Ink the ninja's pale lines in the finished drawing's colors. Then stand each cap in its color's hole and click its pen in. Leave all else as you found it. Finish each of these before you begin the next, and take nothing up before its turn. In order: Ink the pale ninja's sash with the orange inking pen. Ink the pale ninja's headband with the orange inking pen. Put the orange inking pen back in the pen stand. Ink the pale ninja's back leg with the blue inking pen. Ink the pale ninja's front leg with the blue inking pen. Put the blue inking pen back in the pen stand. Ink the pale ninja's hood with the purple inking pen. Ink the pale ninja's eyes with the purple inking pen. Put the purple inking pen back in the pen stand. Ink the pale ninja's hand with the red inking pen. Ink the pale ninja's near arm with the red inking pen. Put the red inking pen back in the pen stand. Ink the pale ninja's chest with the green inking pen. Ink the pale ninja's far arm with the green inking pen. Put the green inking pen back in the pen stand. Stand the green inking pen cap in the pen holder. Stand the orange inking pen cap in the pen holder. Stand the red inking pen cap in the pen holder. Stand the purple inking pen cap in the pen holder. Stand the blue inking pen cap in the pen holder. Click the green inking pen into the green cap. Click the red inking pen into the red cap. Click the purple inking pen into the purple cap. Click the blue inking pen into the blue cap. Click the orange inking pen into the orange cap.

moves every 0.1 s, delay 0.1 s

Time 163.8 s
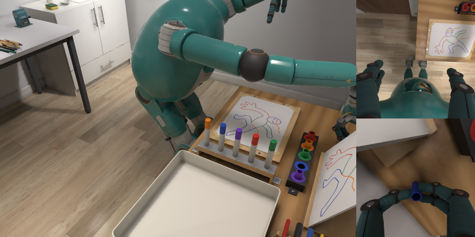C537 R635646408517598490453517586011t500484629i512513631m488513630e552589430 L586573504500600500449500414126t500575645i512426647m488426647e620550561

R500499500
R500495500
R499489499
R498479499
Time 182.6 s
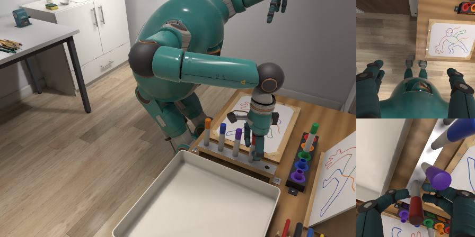C537 R548635388500600500505500600023t500479630i512520630m488519631e476572408 L586573504500600500449500414126t500575645i512426647m488426647e620549561

R500514500t500504500i500496500m500496500
R500510500t500505500i500495500m500495500
R500508500m500495500
R500504500t500504500i500495500m500495500
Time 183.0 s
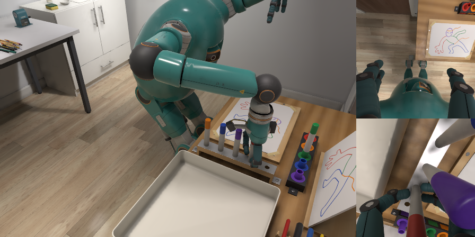C537 R548641388500600500505500600016t500482630i512516630m488516631e477573408 L586573504500600500449500414126t500575645i512426647m488426647e620549561

Rt500503500i500495500m500495500
Rt500500499i500495500m500495500
Rt500498499i500495500m500495500
Ri500495500m500500499
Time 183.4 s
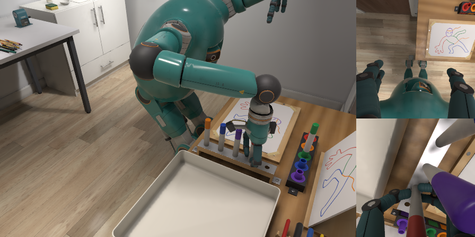C537 R548641388500600499505501600010t500484630i512511630m488511631e477574408 L586573504500600500449500414126t500575645i512426647m488426647e620549561

Rt500501500i500500499m500499499
Rt500505498i500498498m500497498
Rt500509496i500495497m500494497
Rt500510495i500493496m500492496
hold
R500502500t500509495i500492496m500490495
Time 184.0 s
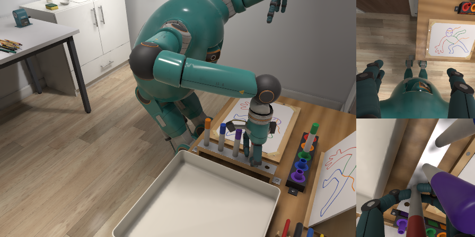C537 R548641388500600500505500600008t500485629i512510630m488511631e477574408 L586573504500600500449500414126t500575645i512426647m488426647e620549561

R500497500
R500490500
R500477500t500508496i500493497m500492496e499492502
R502467501t500506497i500495497m500493496
R512465506500497500500
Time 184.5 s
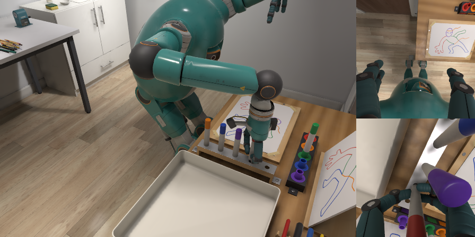C537 R548637388500600500505500600008t500485629i512510631m488510631e477572408 L586573504500600500449500414126t500575645i512426647m488426647e620549561

R524470512500493501500
R536476518500490501500
R543481522500488500500
R546483524500487500500e543498500
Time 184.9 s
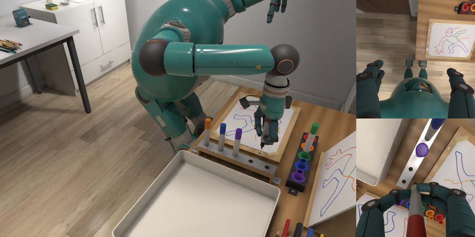C537 R558623393499600499496500600008t500485630i512510631m488510631e485571407 L586573504500600500449500414126t500575645i512426647m488426647e620549561

R546484525500487500500e545496503
R546485525500486500500
R546488524500486500500
R546499524500486500500
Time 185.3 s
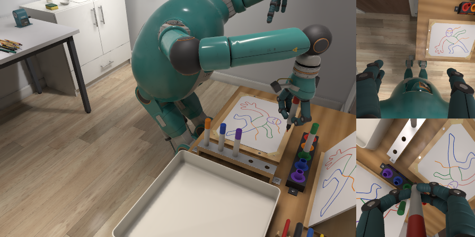C537 R578616403499600499476501597008t500485630i512510631m488510631e505570408 L586573504500600500449500414126t500575645i512426647m488426647e620549561

R544510523500486499500
R536521519500488499500
R528525515500490499500e526508509
R520522510500492500500
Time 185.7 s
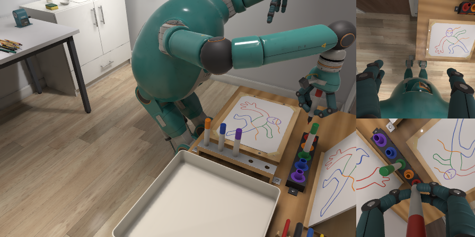C537 R597619413500600499457500590008t500485630i512510631m488510631e523573412 L587573504500600500449500414126t500575645i512426647m488426647e620549561

R514514507500495500500
R508509504500497499500
R503505502
R501503501
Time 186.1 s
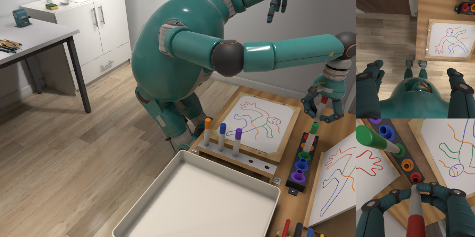C537 R604626416500600499449500586008t500485630i512510631m488510631e530576415 L586573504500600500449500414126t500575645i512426647m488426647e620549561

R500502500
hold
hold
hold
R500504500
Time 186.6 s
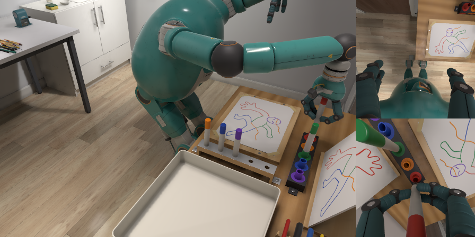C537 R604627416500600499448501586008t500485630i512510631m488510631e530576415 L586573504500600500449500414126t500575645i512426647m488426647e620549561

R500510500
R499517500501500500500
R499520500
R500519499
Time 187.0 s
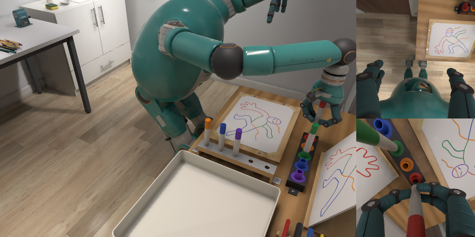C537 R604631416500600500448500586008t500485630i512510631m488510631e529578414 L586573504500600500449500414126t500575645i512426647m488426647e620549561

R500517500
R500516500
R500515500
R499517500m500492495
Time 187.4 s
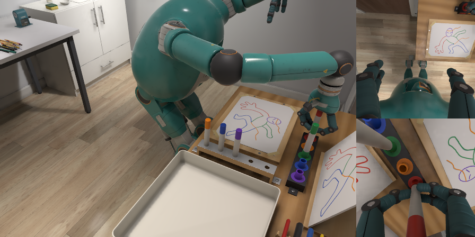C537 R604638416501600500448500586008t500485629i512510631m488510631e529582413 L586573504500600500449500414126t500575645i512426647m488426647e620549561

R500519500t500508496i500494497m500493497
R500520500t500509495i500493496m500492496
R500519500
R499516499
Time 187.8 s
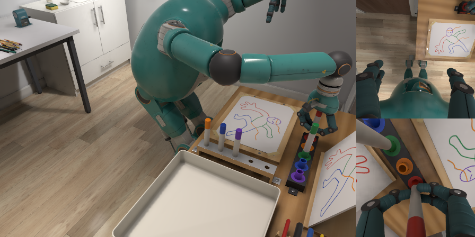C537 R604639416501600500449501586008t500485629i512510630m488510630e529582413 L586573505500600500449500414126t500575645i512426647m488426647e620549561

R499511499
R500503500
R500496500e501494501
R500491500
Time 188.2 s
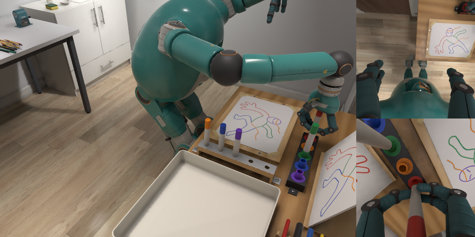C537 R604638416500600500448500586008t500485629i512510630m488510631e529582414 L586574504500600500449500414126t500575645i512426647m488426647e620550561

R500489500t500508496i500493497m500492496
R499494500t500506497i500494497m500493496
R500498500
Rt500507496
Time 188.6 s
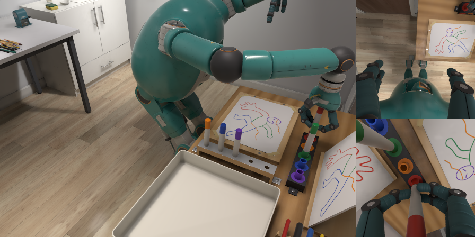C537 R604635416500600500448500586008t500485629i512510631m488510631e529580414 L586573504500600500449500414126t500575645i512426647m488426647e620549561

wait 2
R500503500
R500506500t500505497i500496497m500495497
R500507500t500502499i500499499m500498499
R500506500t500499500i500501500m500501500
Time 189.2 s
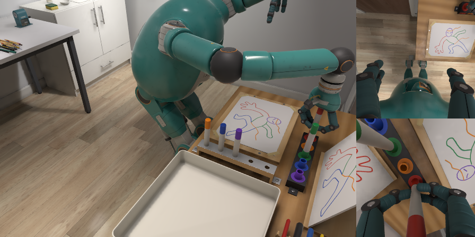C537 R604636416500600500448500586008t500485629i512510631m488510631e529580414 L586573504500600500449500414126t500575645i512426647m488426647e620549561

R500504500t500498500i500502500m500502500
Rt500496500i500503500m500504500
Rt500495500i500505500m500505500
R500499500t500495500i500509500m500508500
